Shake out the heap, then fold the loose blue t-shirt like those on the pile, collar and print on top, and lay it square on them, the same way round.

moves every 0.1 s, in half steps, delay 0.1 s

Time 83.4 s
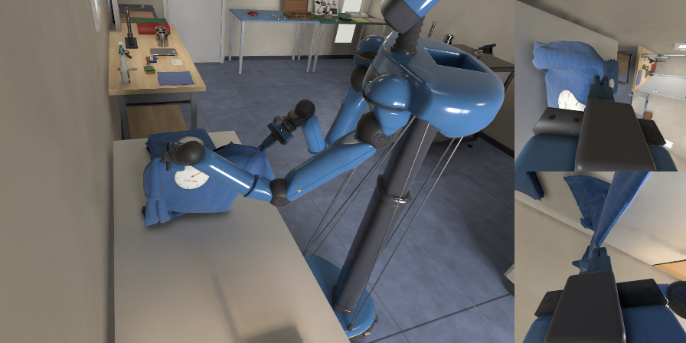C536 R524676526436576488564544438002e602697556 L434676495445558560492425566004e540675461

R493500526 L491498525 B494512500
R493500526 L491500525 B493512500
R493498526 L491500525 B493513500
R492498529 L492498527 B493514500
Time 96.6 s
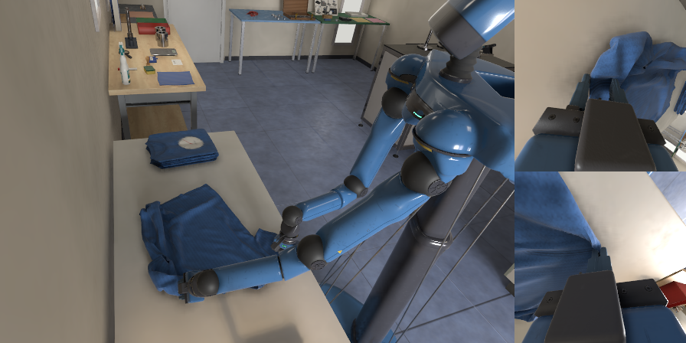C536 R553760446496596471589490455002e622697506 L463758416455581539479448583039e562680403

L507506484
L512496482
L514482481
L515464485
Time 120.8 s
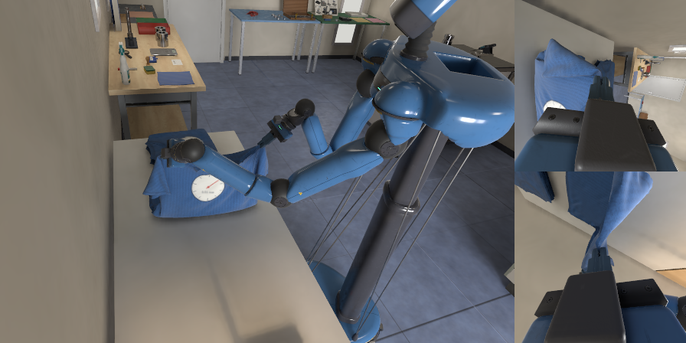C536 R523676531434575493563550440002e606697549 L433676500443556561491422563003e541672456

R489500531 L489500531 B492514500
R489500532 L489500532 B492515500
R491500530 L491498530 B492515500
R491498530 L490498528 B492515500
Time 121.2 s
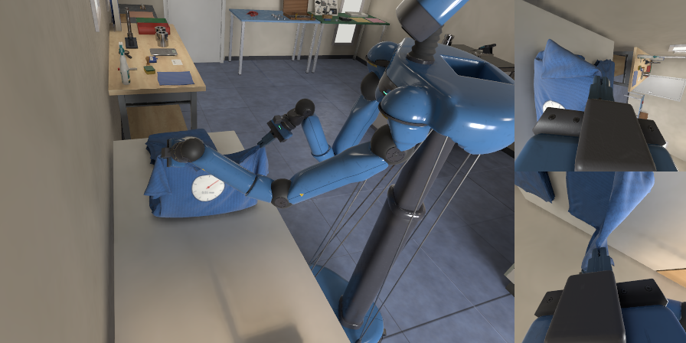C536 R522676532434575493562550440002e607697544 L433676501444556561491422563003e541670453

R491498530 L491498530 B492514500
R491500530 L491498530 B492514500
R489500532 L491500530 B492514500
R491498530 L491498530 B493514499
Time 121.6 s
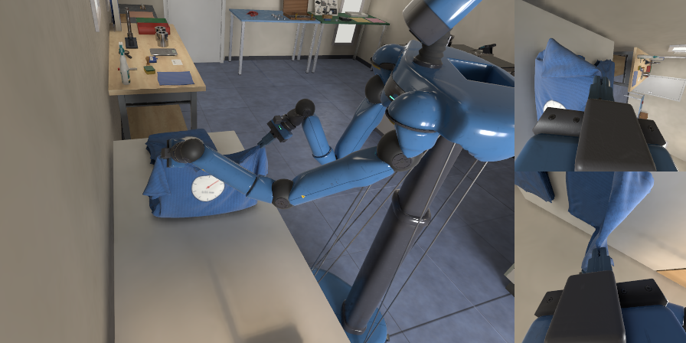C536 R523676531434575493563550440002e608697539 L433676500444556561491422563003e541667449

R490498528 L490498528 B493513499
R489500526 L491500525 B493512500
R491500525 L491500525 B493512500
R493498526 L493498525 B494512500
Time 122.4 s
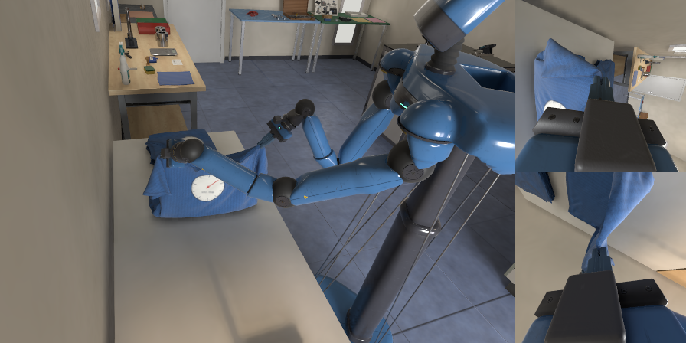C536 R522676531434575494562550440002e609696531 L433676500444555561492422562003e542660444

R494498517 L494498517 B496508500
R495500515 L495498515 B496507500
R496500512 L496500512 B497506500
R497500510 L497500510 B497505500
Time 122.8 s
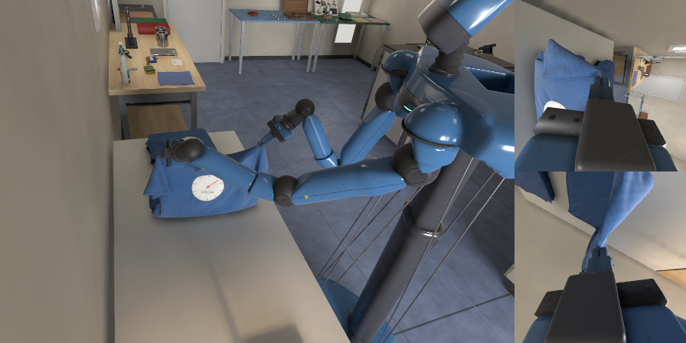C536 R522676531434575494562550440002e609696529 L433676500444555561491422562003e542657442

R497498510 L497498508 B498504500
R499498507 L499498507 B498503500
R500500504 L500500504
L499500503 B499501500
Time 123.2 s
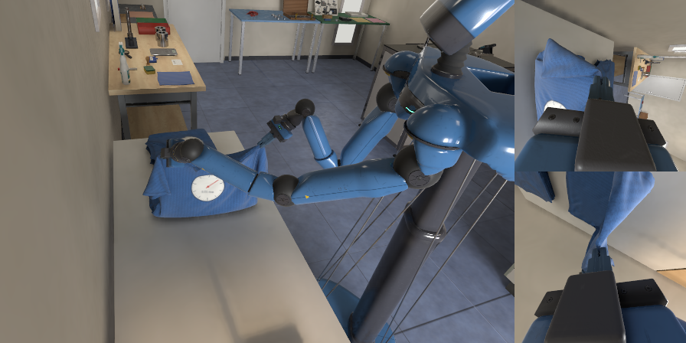C536 R522676531434575494562550440002e609695528 L433676500444555561492422563003e542656441

hold
hold
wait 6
R502500499 L502500499
R504506494500498496500 L504506494497500499500
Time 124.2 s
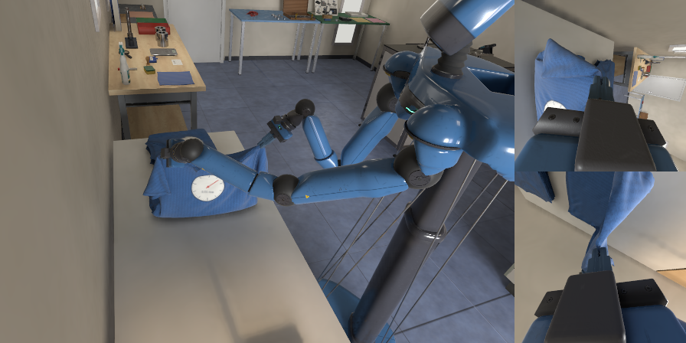C536 R523676531434575494562550440002e609696527 L433676500444556561491422563003e542656441

R505514487498498490500 L505514487494500496500
R507524480497498488500 L507524480492500497500
R511532474497496488500 L511534474492498497500
R514540466498496490500 L514542466492498497500
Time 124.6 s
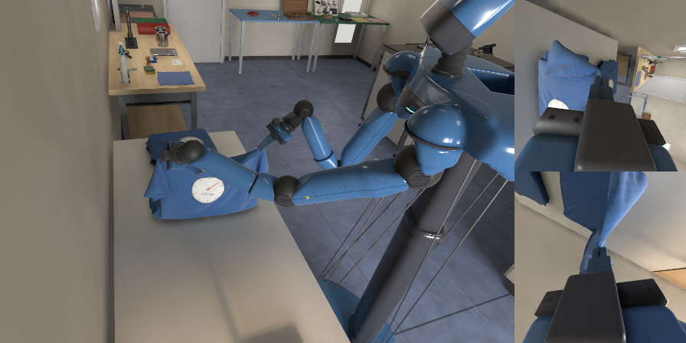C536 R523679529438578492566546440002e609695527 L434679498445559559490425565003e542657440

R518546458498496490500 L516544459494500496500
R521554450497496488500 L518554449494500496500
R525560444497496488500 L522560443492500497500
R526560442497496488500 L523562441491500495500
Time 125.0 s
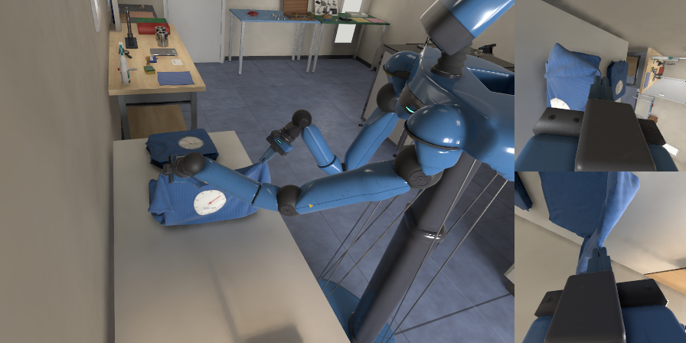C536 R527690520446583489571539441002e616697524 L437690489446563555488429569003e546663436

R525560440497496488500 L523560439491498495500
R523558441495496489500 L523558439492498497500
R525558440495496489500 L523558439492500497500
R526556437495496489500 L523556439492500497500
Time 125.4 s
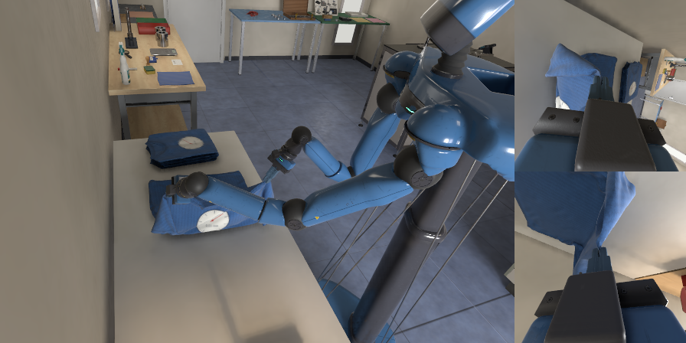C536 R532704506454587486576531443002e624699522 L442703475448568551485434573003e551671430

R524554436495496489500 L524556436492498497500
R526554436495496487500 L526554436493498494500
R526552436495496487500 L526552436493500494500
R526550436495496487500 L525552434492500497500
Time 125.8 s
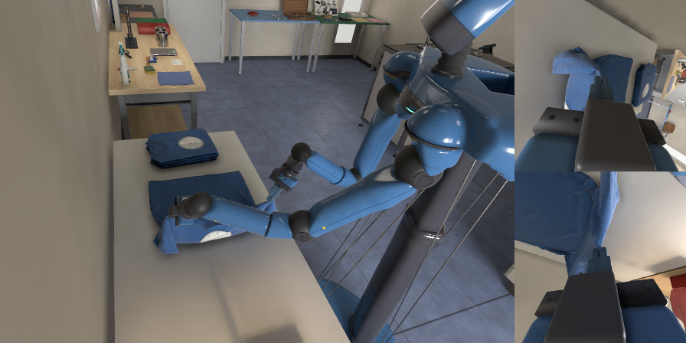C536 R538716492462591482580522444002e629699521 L448716461450572547482438577003e557677424

R527550433493496488500 L525552434492500497500
R527548433493496488500 L524548432492500497500
R527546433494496490500 L526546431494498496500
R527544429494496490500 L528544430494498496500
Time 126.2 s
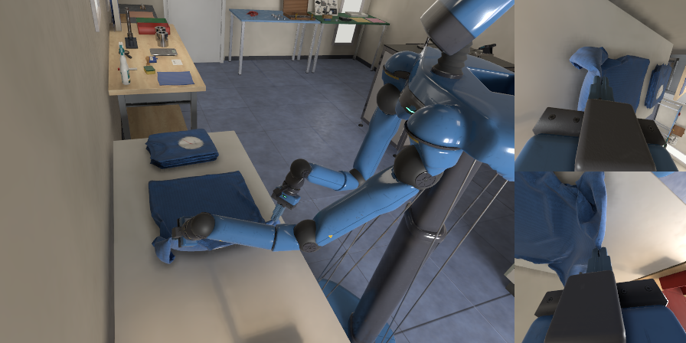C536 R543728477471593477583512446002e629699521 L453727446452576543481443580003e561681419

R527542429493496488500 L528544430494500496500
R524536436493496488500 L523538434495500498500
R520530444492496490500 L520534442495498498500
R520526453492496490500 L517526452494498496500
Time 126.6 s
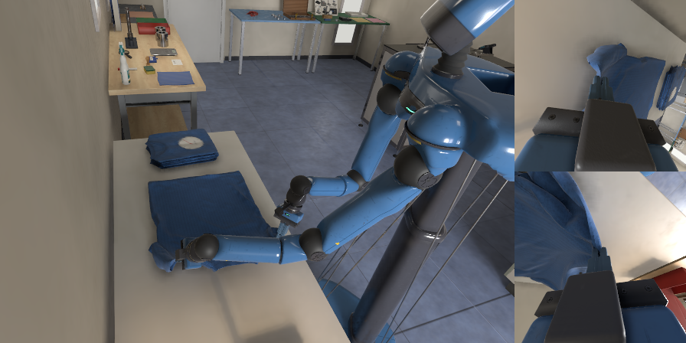C536 R549737462480594473585503447002e627699518 L458737431453579540479447582003e566684414

R516520461494496490500 L515522462494500496500
R511514469494496490500 L512516471495500498500
R507508480494496491500 L509510479495500498500
R504504490496498495500 L504504490
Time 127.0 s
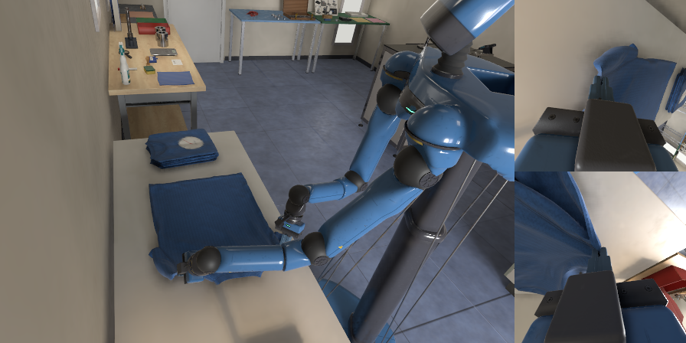C536 R552742453488594467586494450002e625698516 L462742422455581536478450584003e567685411

hold
hold
hold
hold
hold
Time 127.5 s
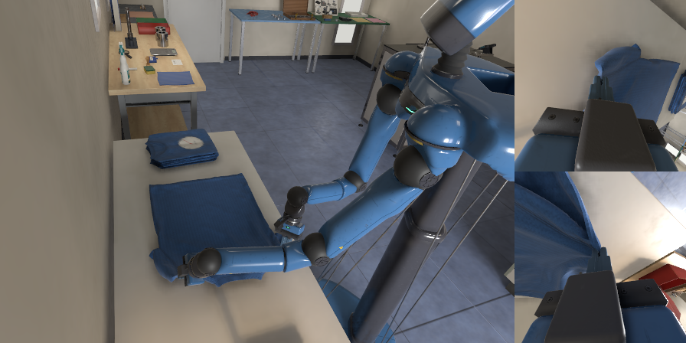C536 R552743452490593466587491451002e624698516 L462743421455582535477452585003e567685411

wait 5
R501504497499500498500 L501504497498500501500
R502508495498498496500 L502508495
R502512495498498496500 L503514492497500499500
R503518492498498496500 L503518492
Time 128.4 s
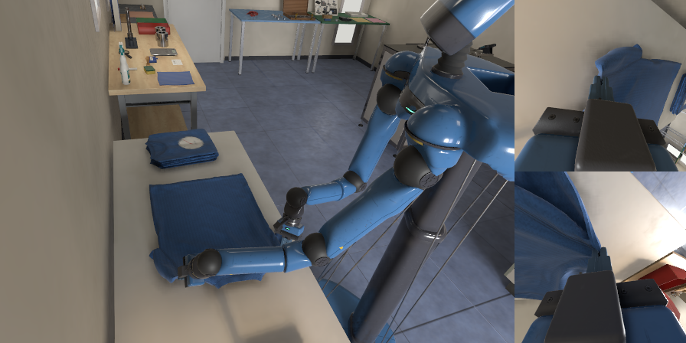C536 R553744451492593465587489452002e624698516 L462744420455582535478452585003e567685411

R503524492 L503522492
R502528495498500496500 L504528494497498499500
R501530497 L503530497
R500530500499498498500 L502530499
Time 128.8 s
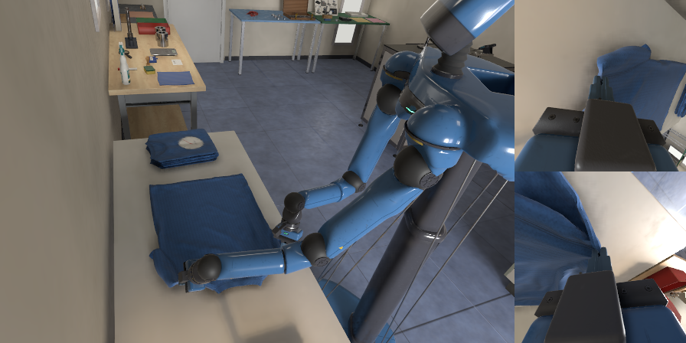C536 R553750450495593464587487452002e623698515 L463750418456583533476454585003e567685410

R501530502 L500530500497500499500
R500528500 L500530500
R502526499502500499500 L500524500
R502522499 L502520499497500499500
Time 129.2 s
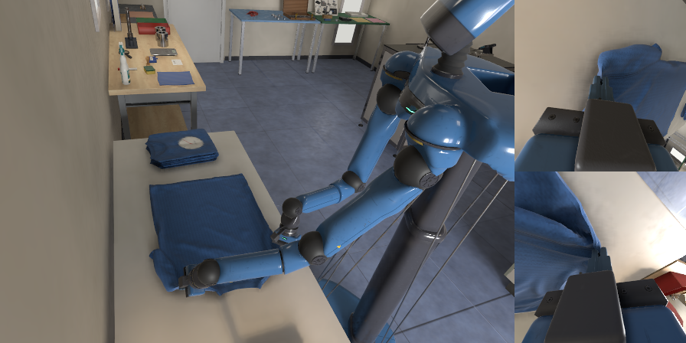C536 R553757450496593464587486453002e622698515 L463757418456584532476455586003e565683410

R500516500 L502516499
R500510500502500499500 L500512500
hold
hold
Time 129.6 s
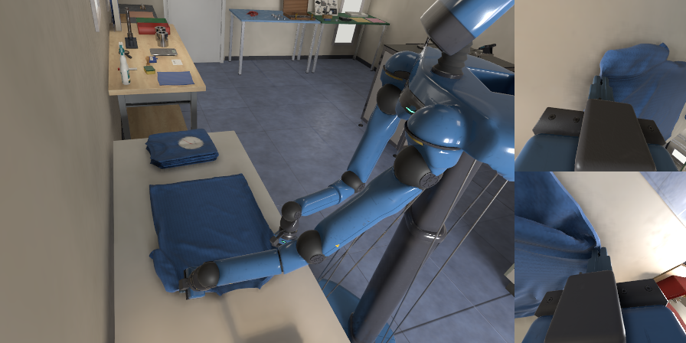C536 R553760450496594466587486453002e622698514 L463760418457584531476456586003e563682410

R500500500
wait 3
L502500499
L501502497
hold
hold
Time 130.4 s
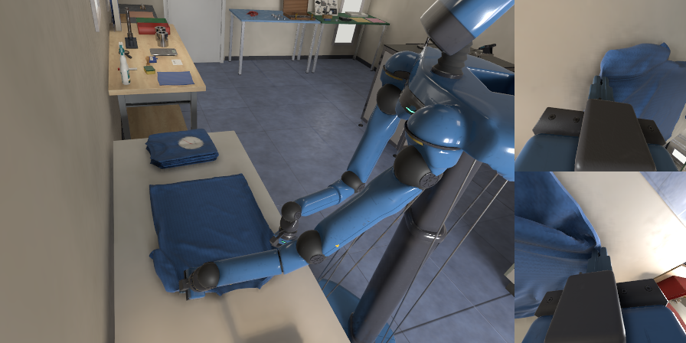C536 R553760450496594466587486453002e621698514 L463760418457584531476456586003e563682410

hold
R500500500500500500540 L501498502500500500540
R500500500500500500540 L501498502500500500540
R500498500500500500540 L500500500500500500540
R500498500500500500540 L500500500500500500540
R500500500500500500540 L500498500500500500540
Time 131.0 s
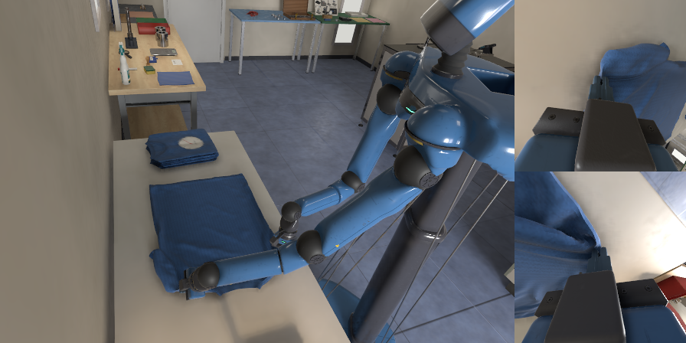C536 R553760450496594466587486453006e621698514 L463760418457584531476456586003e563682410

L499500498498500501533
R500500500 L502506495
hold
hold
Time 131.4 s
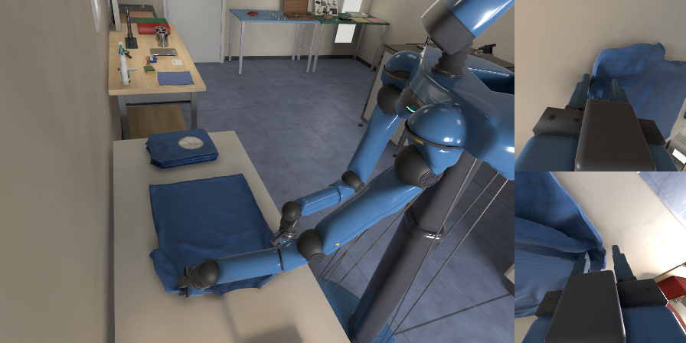C536 R553760450496594466587486453046e621698514 L463758420456584532477455586044e563682410

hold
hold
hold
R499494498 L506508489
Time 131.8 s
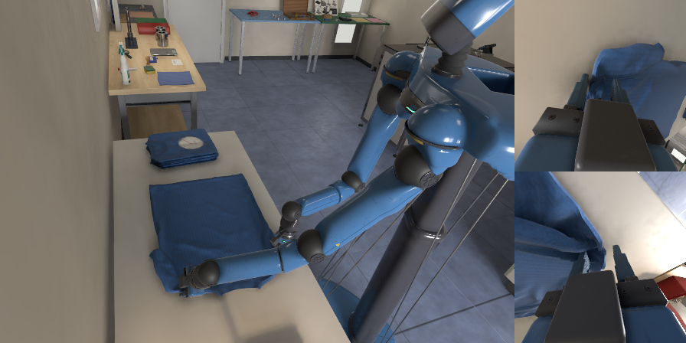C536 R553760450496594466587486453046e621698514 L463758419456584532477455586044e563682410

R498486501 L508502488
R499478503 L510490487
R500468506 L513474488499500498500
R502460510 L513458490
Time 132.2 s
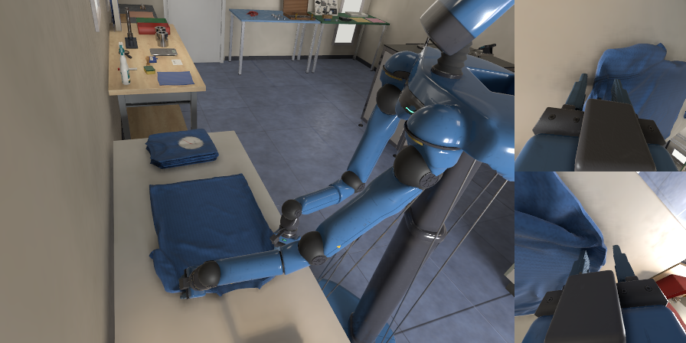C536 R553757450496594466587486453046e622698514 L464757417456584531476456586047e565684410

R504456509 L514446492
R503454507 L514438492
R500452504 L514434488
R500460504500498500500 L513444490499498498500
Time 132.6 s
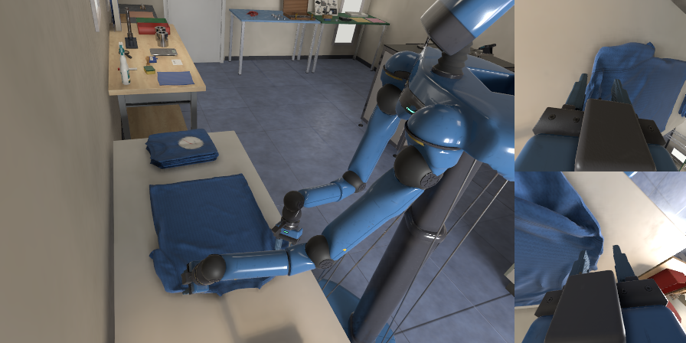C536 R553747452496594466587486453046e623698515 L467746415456585531476456587047e571687410

R500472506503496501500 L514464497500492496500
R501480513506496500500 L516480502501486493500
R500482517507494501500 L519486503501484493500
R500486522508494503500 L521488504501482491500
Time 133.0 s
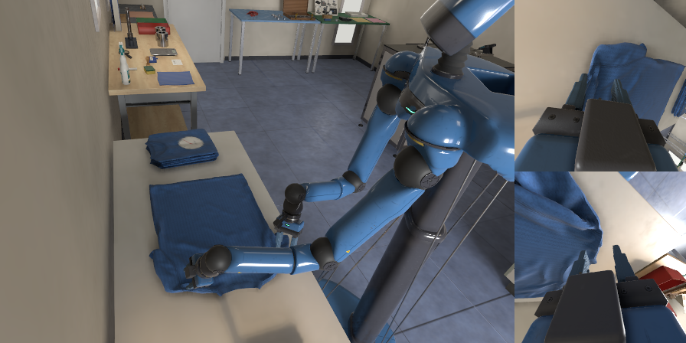C536 R553740454496595468588488454046e622698515 L470737414457586528470457585047e574689410

R502486525508494503500 L523488504501482491500
R501486530508494503500 L523488504501482491500
R498486533508494503500 L526490505501482491500
R498488538507494501500 L526490507501480491500
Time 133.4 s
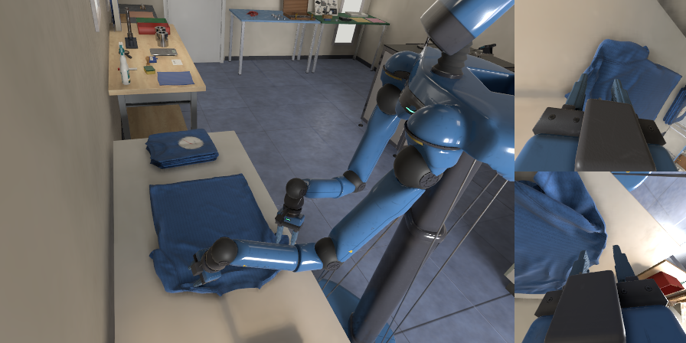C536 R553737459495596473590493458046e623698516 L475734415459588523455459579047e578691412

R499488539507494501500 L529490508501480491500
R498490544508494503500 L532492509501482491500
R500490548508494503500 L533492508501482491500
R500490552508496503500 L535494507501482491500
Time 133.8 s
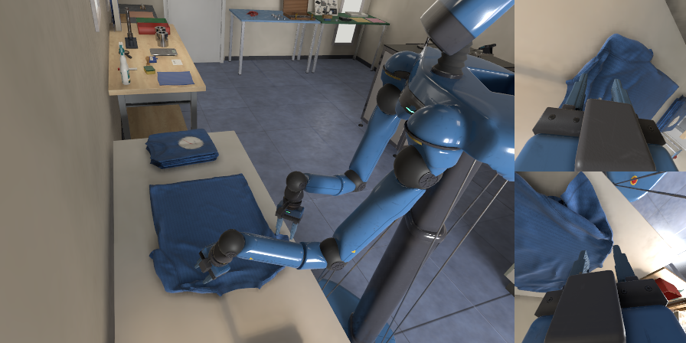C536 R553734468495597478592496462046e624698517 L481732416462591518441462571047e582693414

R499490556510494503500 L536492509501482491500
R496490560508494503500 L539494510501482491500
R498492564508494503500 L539494512501482491500
R499494565510494503500 L542496513500482489500
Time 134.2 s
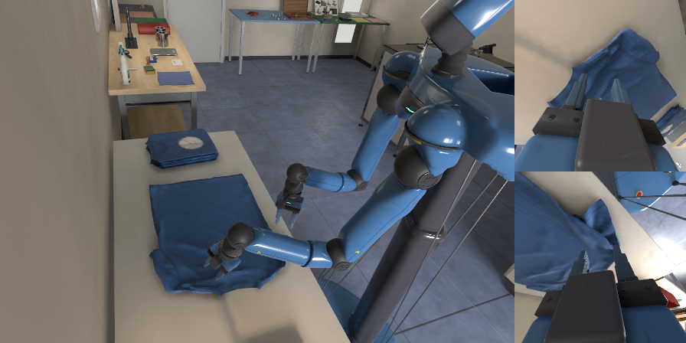C536 R553732481493598483594501466046e627699520 L490731418466593513429466562047e587695415

R498492570508494503500 L544496512500482489500
R496494575508494503500 L545496514501482491500
R497494577510496503500 L547496513501480491500
R496494580510496503500 L550498516501480491500
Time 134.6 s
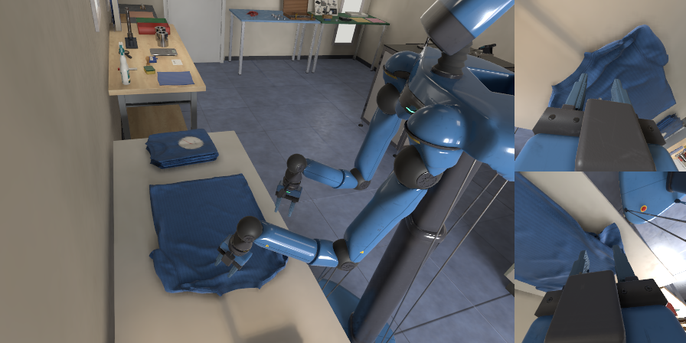C536 R552731497491599489595505471046e630699522 L499730421471595509419471551047e593696417

R495494584508494503500 L550498516501482491500
R497496588508494503500 L551498518503482490500
R498498591510494503500 L553498519502482488500
R498498596510494503500 L556498520500482489500
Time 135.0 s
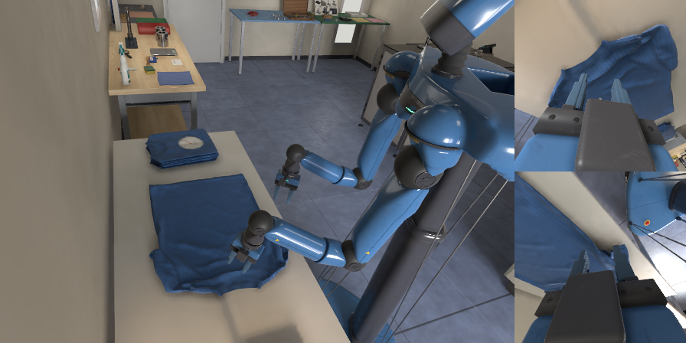C536 R552730515489599494596509475046e632699523 L510729425477597506411476538047e600698418

R496496597508494503500 L557498522501482491500
R494498602508494503500 L557498524501482491500
R496500606510494503500 L560500525501480491500
R496498581507496501500 L547500520501486493500
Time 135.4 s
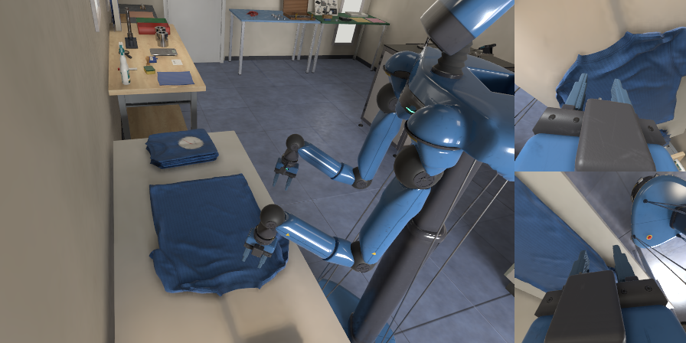C536 R551729537487599499597512480046e632699524 L523729430483599503405483525047e607699418

R496498538 L523500508500494496500
hold
R499500498
hold
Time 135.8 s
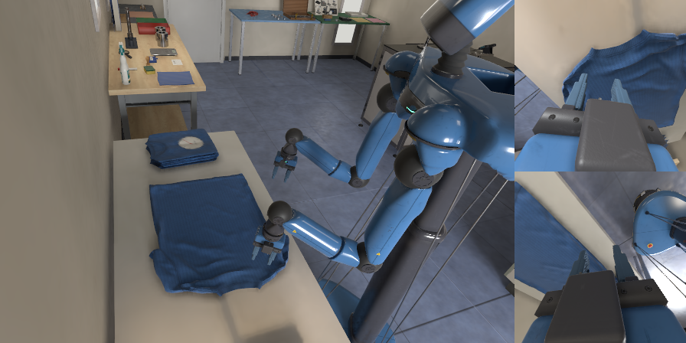C536 R551729548487599502598513482046e630699525 L530729432486599502403486518047e611699418

hold
hold
R500500500
hold
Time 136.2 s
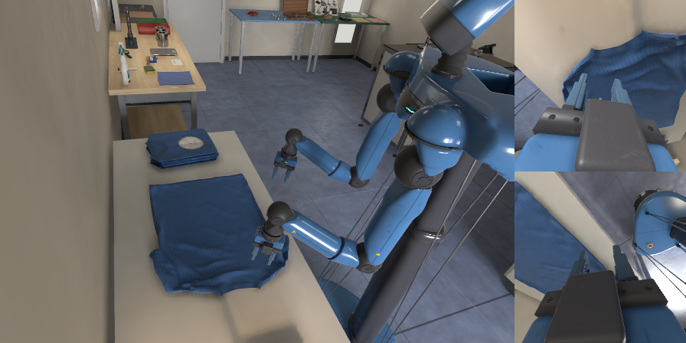C536 R551729548487599502598513482046e630699525 L529729432487599502403486518047e611699418

R499500498
hold
hold
hold
B501496503
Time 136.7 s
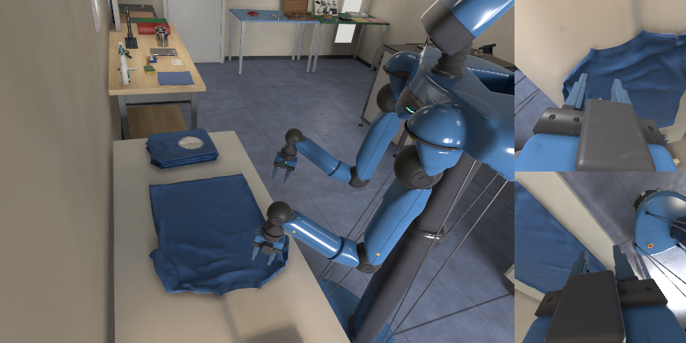C536 R550729547487599502598513482046e630699525 L529729432487599502403486518047e611699418

B502487509
B504478517
R500502506500500500500 B505470523
L499498509 B507462528
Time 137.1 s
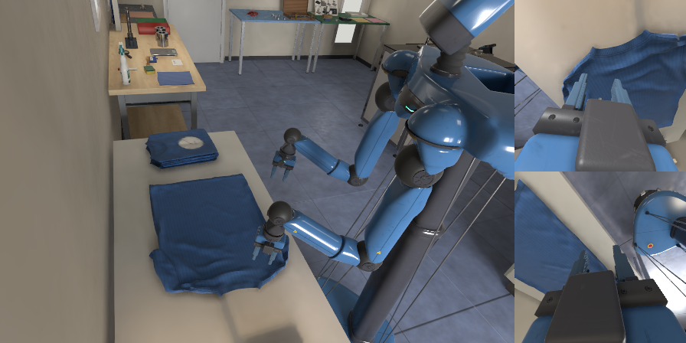C536 R548729549487599502598513485046e628699530 L530729433486599502402486515047e612699422

B508455533
B510450538
B511445542
B512441545
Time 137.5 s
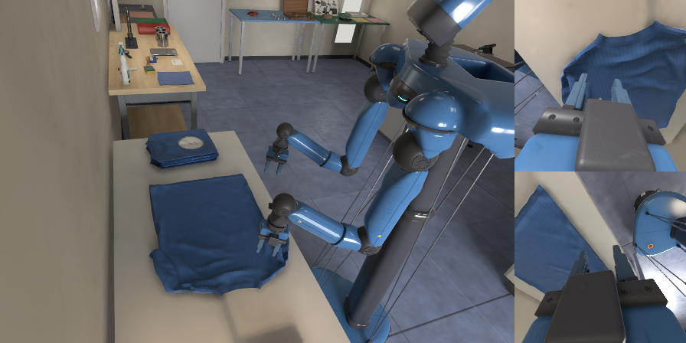C536 R540729559487599501599513495046e622699547 L534729442486599501401486505047e616699439

B513438547
B513436548
B513437548
B513438547
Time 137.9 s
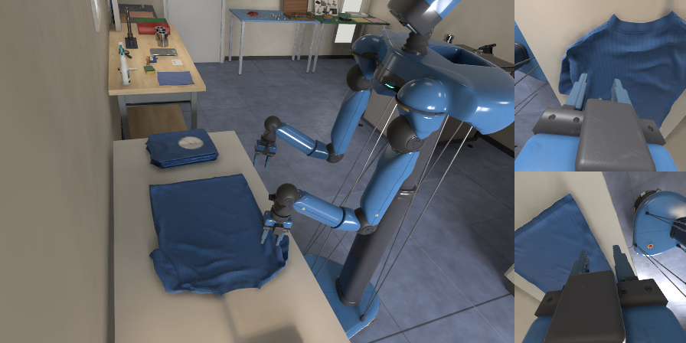C536 R527729571487599499599513509046e609699571 L537729454486599499401486491047e619699463

B512441545
B511445542
B510450538
B509455534
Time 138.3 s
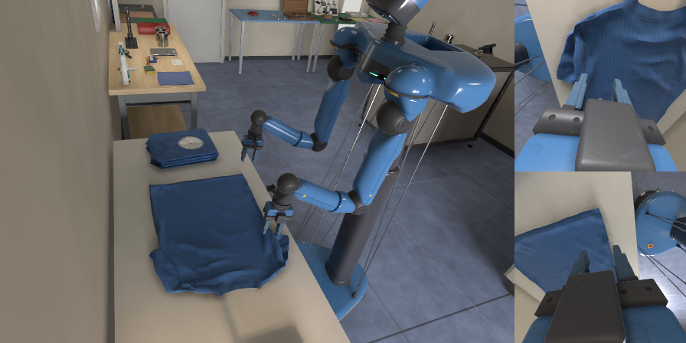C536 R512729581487599497596513523046e594699592 L538729467487599497404486478047e619699486

B507462529
B505470523
B504478517
B502486510
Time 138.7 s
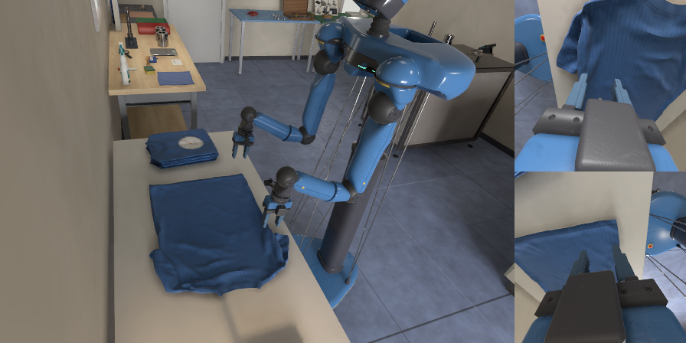C536 R501729586488599495594513532046e582699604 L538729475487599495406486469047e617699501

hold
hold
L506500498 B500500500
R504504500 L512504504500502500500
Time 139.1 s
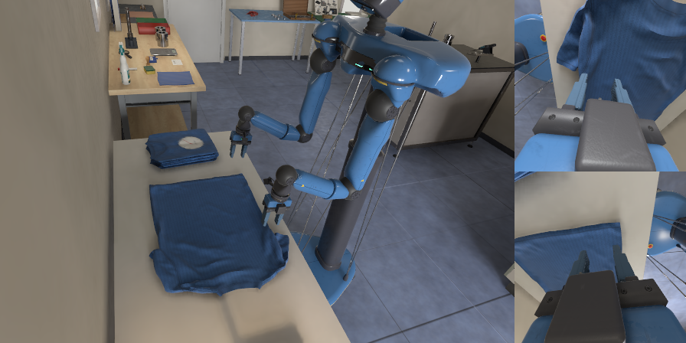C536 R499729587488599495593513533046e580699606 L538729476487599495407486467047e616699504

R507514506501500497500 L520508511501506497500
R512522508502500495500 L532512519500508496500
R516526507502500495500 L541518522500510496500
R521534504502500495500 L551528525502514495500
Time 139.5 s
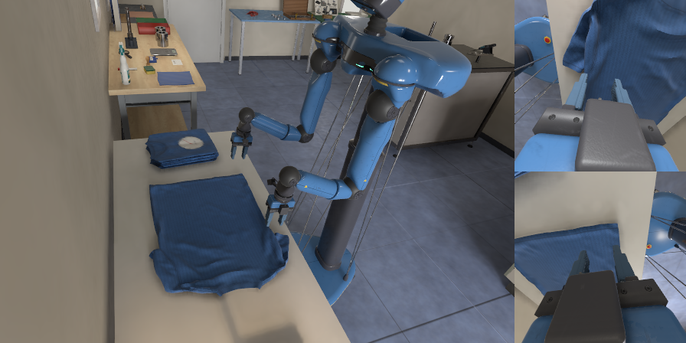C536 R501732587489599496594511533046e581699607 L543731478489599496405488471047e621699506

R523540504501500493500 L556534525501518493500
R519542505503500492500 L550538523501518493500
R516544507503502492500 L543542521503518492500
R510544504503502492500 L535546518503518490500
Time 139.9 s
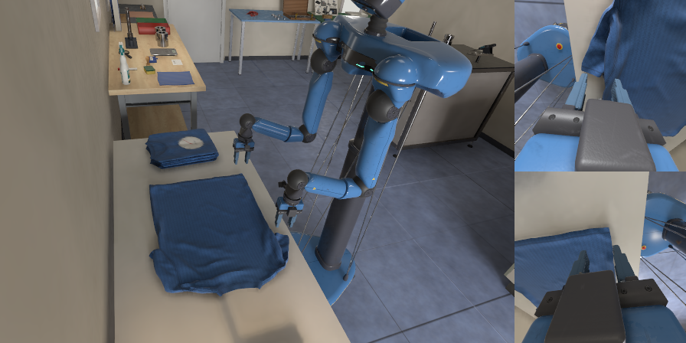C536 R505740588495600498594506534046e584699608 L554738483493600498402493482047e632699510

R508544503501500493500 L527548513501516493500
R504544500 L516550507502514495500
R504544500501500497500 L508548503502512495500
R502538499 L504546500
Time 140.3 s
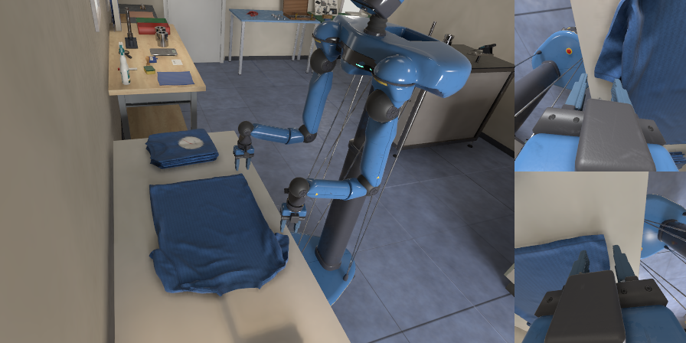C536 R507751589499600500594501533046e585699608 L560749486499600500400499495047e637698511

R498530501 L500542500
R498524501 L500532500
R500518500 L500522500
hold
